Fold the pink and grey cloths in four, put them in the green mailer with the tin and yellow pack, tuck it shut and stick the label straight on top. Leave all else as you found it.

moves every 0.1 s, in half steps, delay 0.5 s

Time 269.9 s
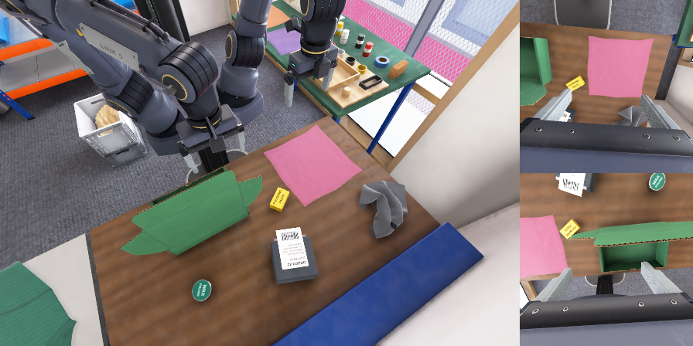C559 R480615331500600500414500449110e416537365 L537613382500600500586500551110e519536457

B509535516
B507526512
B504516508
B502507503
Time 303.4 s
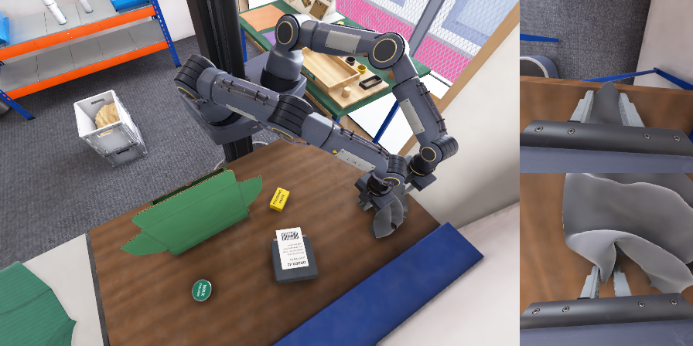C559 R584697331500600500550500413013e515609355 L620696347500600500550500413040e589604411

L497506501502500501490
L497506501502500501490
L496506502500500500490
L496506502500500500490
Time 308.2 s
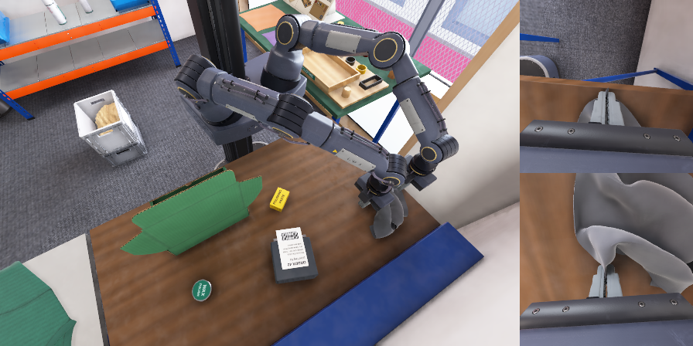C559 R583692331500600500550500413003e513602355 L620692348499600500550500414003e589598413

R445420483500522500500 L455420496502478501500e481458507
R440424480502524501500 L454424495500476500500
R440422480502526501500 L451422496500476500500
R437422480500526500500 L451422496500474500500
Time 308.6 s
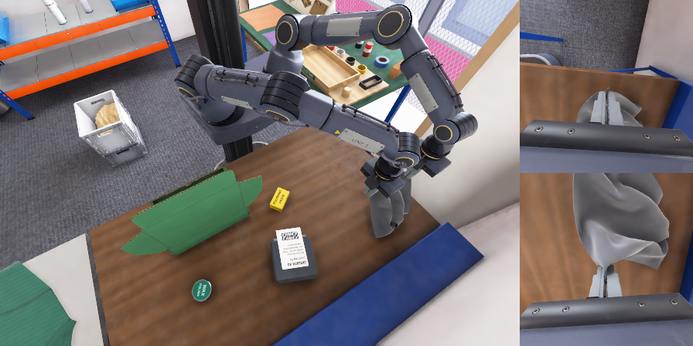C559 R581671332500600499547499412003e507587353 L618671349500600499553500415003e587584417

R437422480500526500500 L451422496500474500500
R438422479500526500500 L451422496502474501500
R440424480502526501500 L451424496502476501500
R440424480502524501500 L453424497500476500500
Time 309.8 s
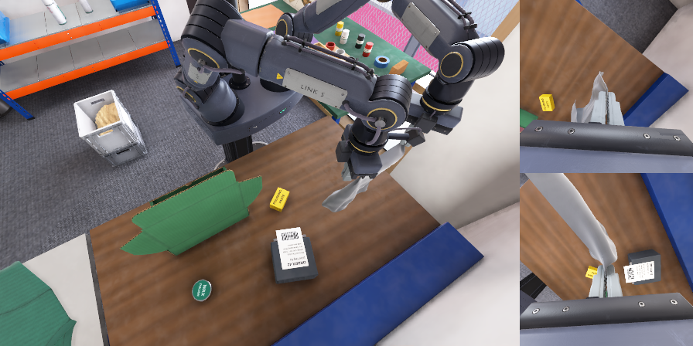C559 R548627320500600500500500400003e477556354 L591626346500600499587500450003e571560422

R481554547 L486556550
R474570562 L481570566
R474568562 L479570565
R472572565 L477574568
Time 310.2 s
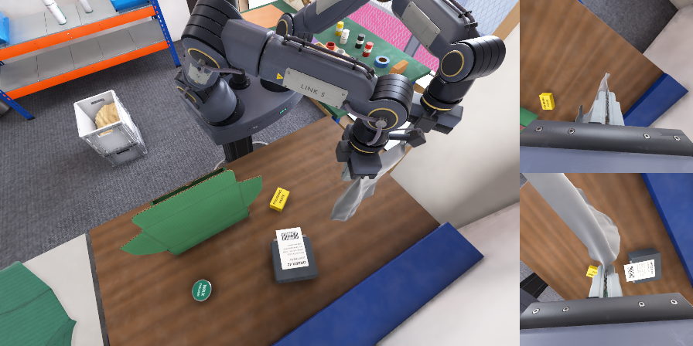C559 R548626320500600500500500400003e477556353 L591626345499600500587500450003e571560421

R473572568 L476574570
R471574571 L476574574
R470576573 L475576576
R470576573 L473576575
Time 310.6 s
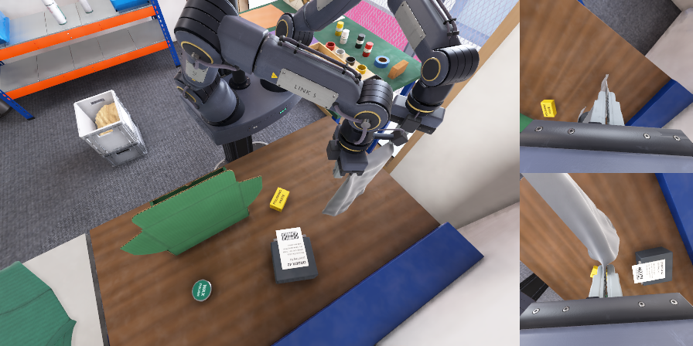C559 R545636328500600500500500400003e474553355 L588635353499600500587500450003e572556428

R471574571 L473576575
R470576573 L474576578
R469574575e537512508 L474574578
R468574576 L473572579
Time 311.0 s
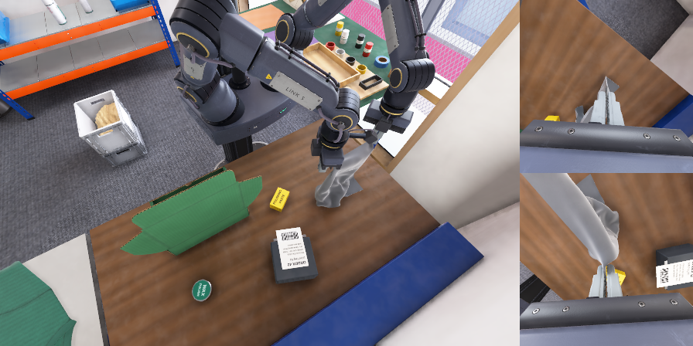C559 R539651342500600500500500400003e474552357 L583651367500600500587500450003e573553435

R468572576 L471572578
R468570576 L472570577
R469568575 L472568577
R469560570 L473560575
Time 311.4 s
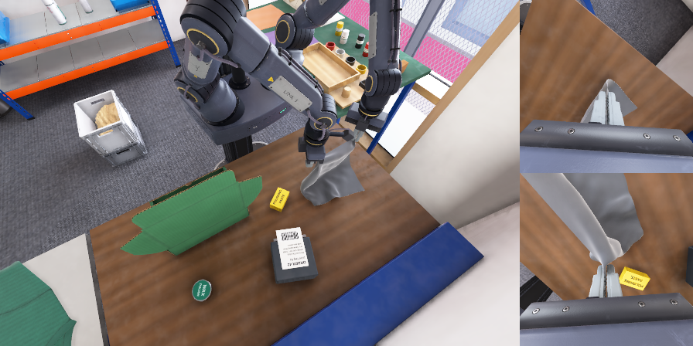C559 R533669358500600500500500400003e480553360 L576668384500600500587500450003e574552438

R468552567 L472554572
R472540562 L475540564
R473534556500500500522 L476532558503502499522
R482520534 L487518537
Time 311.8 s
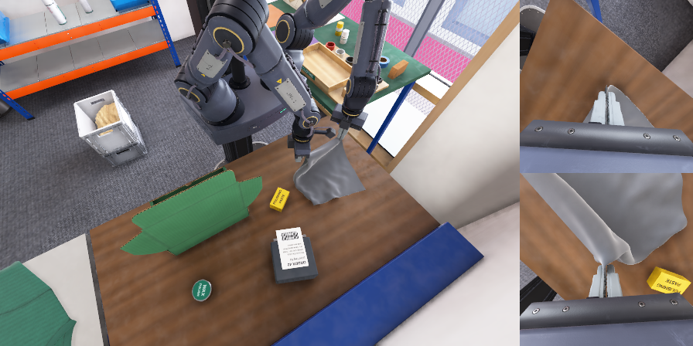C559 R527682372500600500500500400003e489555364 L571682398500600499587500450003e574554435

R491510515500498500540 L494510517501500498540
R495504504500498500540 L499504506500500500540
R497502501500500500532 L496502502500500500540
L499500502500500500526
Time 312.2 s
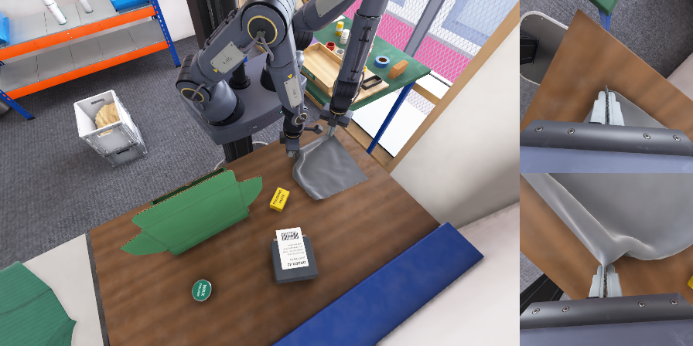C559 R522693386500600500500500400003e503559378 L565693412499600499587500450003e569557424

R499500502
hold
hold
hold
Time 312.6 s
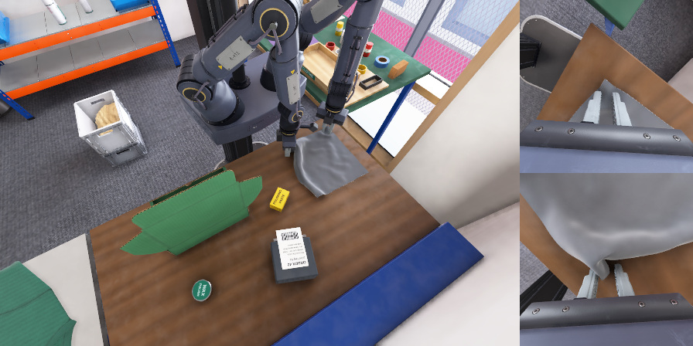C559 R520696390500600500500500400033e507560384 L564695416499600500587500450024e564559417

hold
R501468494500496500500 L501470494500504500500
R505440484500490500500 L507442485500512500500
R516440463500476500500 L522440467498524499500
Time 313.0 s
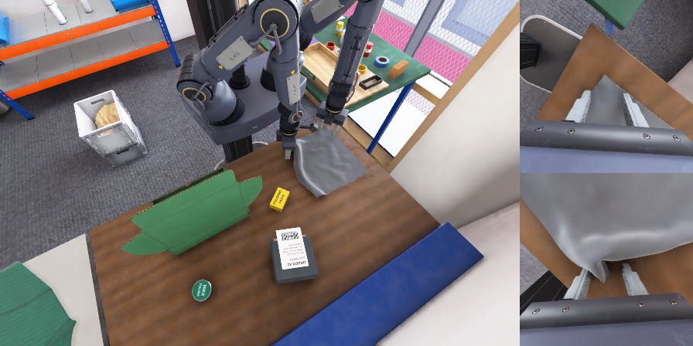C559 R520696391500600500500500400050e507560384 L564696416499600500587501450050e565559417

R526458441500464500500 L537458447500536500500
R532470428500458500500 L544468435500542500500
R531470425500456500500 L543468433500544500500
R530468427500456500500 L541468436500544500500
R529470433500458500500 L540470438500542500500
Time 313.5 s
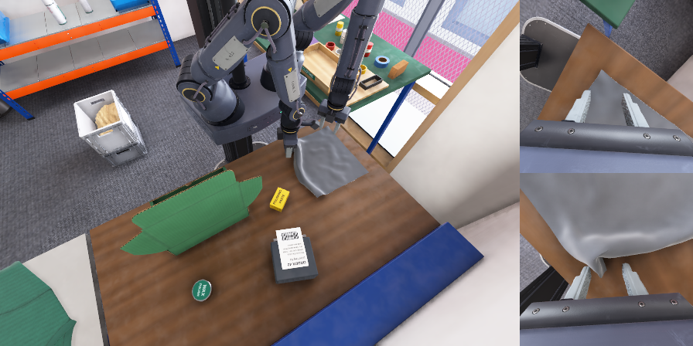C559 R521690389500600500503500400050e501556379 L565690415499600500585501447050e569554428

R519480458500474500500 L526482462500526500500
hold
L499498502
hold
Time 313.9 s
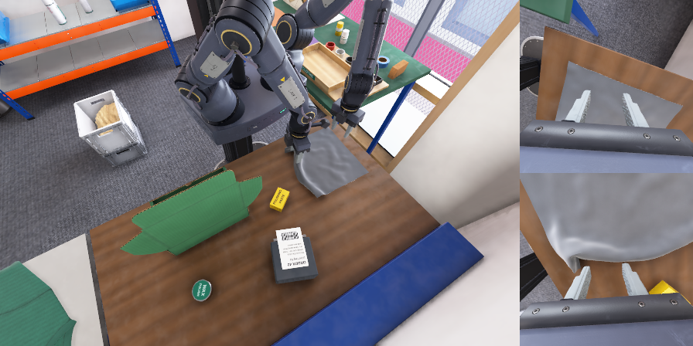C559 R527682375500600500532500405050e489556362 L574682402500600500566500425050e579555441

R497500501
hold
L498500499
R499502502
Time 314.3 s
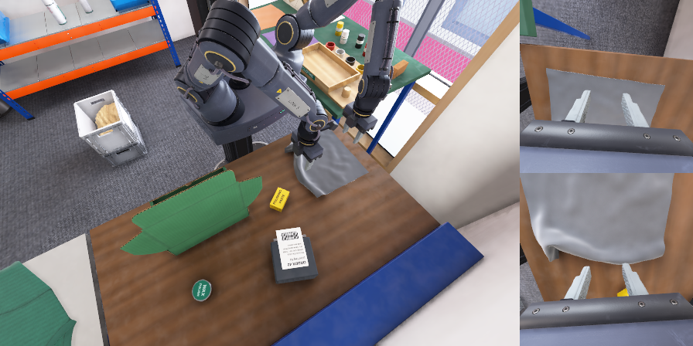C559 R532678365500600500550500413050e484558355 L580678394499600501550501413050e582557442

hold
hold
hold
R503498525500530500500 L488500477498472499500
R509500550500560500500 L478500452498444499500
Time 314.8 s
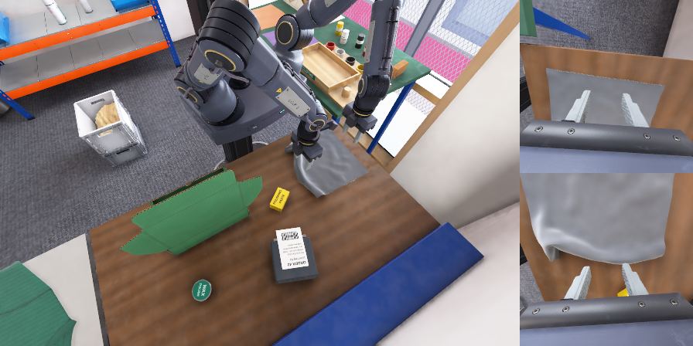C559 R531678366500600500550500413050e484558355 L580678394499600500550501413050e582557442

R513502564500572500500 L473500441500434500500
R512502561498572499497 L474502442500434500500
R512500561500574500500 L473502441500432500500
R512500561501574498500 L473500441500432500497
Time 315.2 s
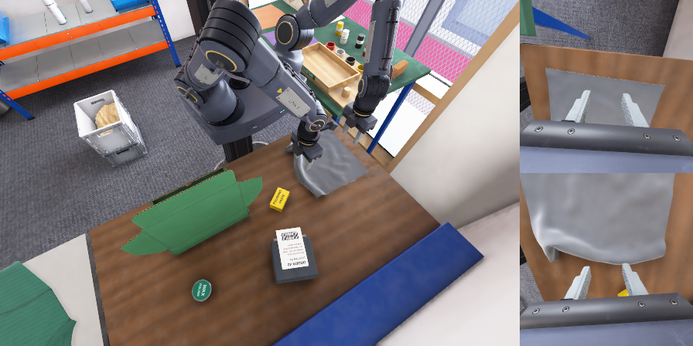C559 R532678366500600500548500412050e485558357 L580678393499600500552501414050e581557440

R513500559501574498500 L473500441500434500500
R512500561500574500500 L474502442498434499500
R514500562500574500500 L473502441498432499500
R512502561500572500500 L474500442500432500500
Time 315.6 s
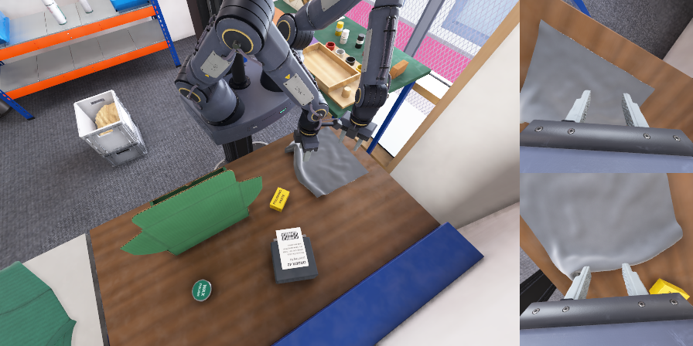C559 R534679377500600500504500400050e492555367 L575678382500600500583500444050e577558431

R512502561500574500500 L473500441500432500500
R512500554501568498500 L476500448498440499500
R507498535501544498500 L483500466498460499500
R501500514
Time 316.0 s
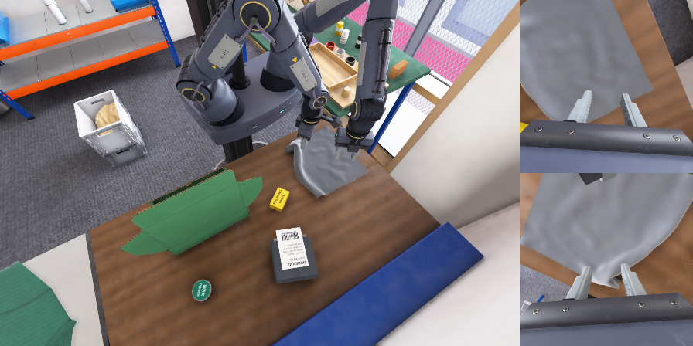C559 R537679392500600500445500416047e499553385 L569679368500600500600500496047e568561418

hold
hold
hold
hold
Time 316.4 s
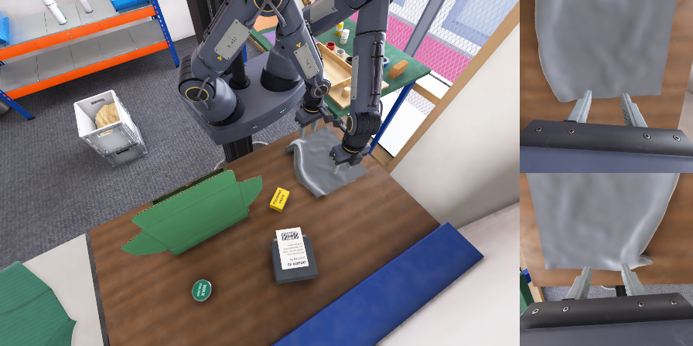C559 R540679403500600500414500450047e502552396 L565679357500600500593500538047e562563411

Re498500492
R497496501
hold
hold
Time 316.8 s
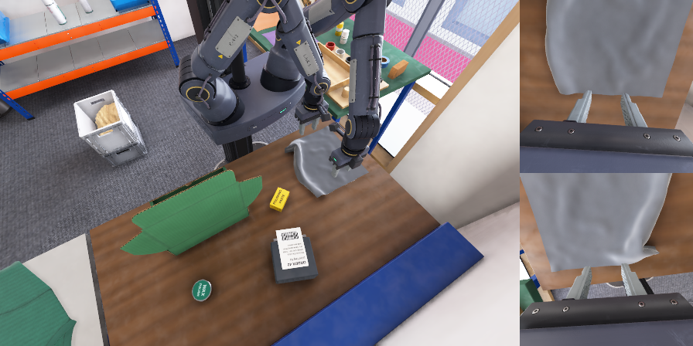C559 R540680404500600500410500456047e502553398 L564679356500600499590500544047e560563409

hold
R498530499 L499528497
R497560498 L499558495502500501500
R497572498 L501572494502498501500
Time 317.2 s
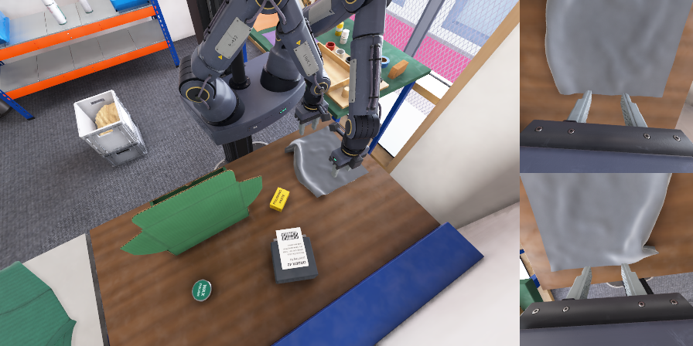C559 R540679404500600500410500456047e502552397 L564679356500600499590500544047e560563410

R498564499 L501564494
R497546501 L499546497
R497532501 L498530499500500500500
R497514501 L497514501
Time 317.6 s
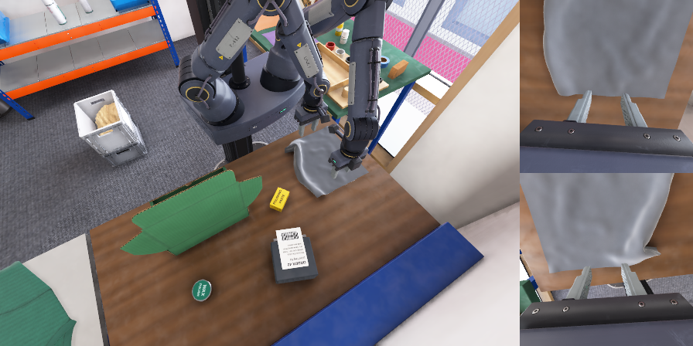C559 R540686404500600500410500456047e506557398 L564686355500600500590500544047e561568406

R497506501500500500497 L497504501500500500497
R497506501500500500496
R497506501500500500508
L497506501500500500509
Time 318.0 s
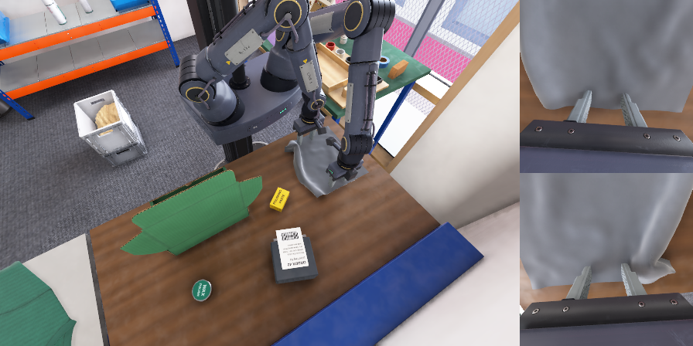C559 R540696404500600500410500456047e512563399 L565696354500600500590500545047e562574402

R497506501500500500514
hold
hold
R496506500500500500490
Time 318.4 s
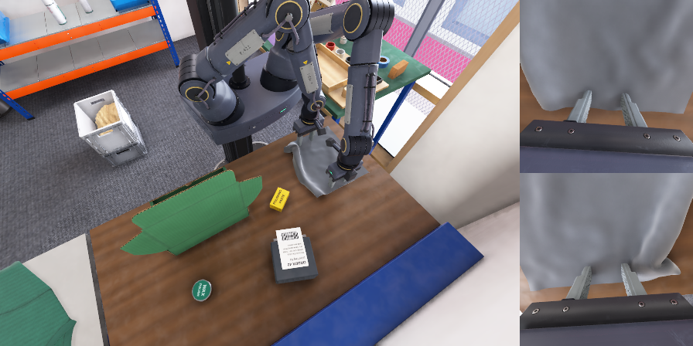C559 R540696404500600500410500456047e513564399 L565696354500600500589500545047e562575401

hold
hold
R496504500 L499504502
L499504502500500500490
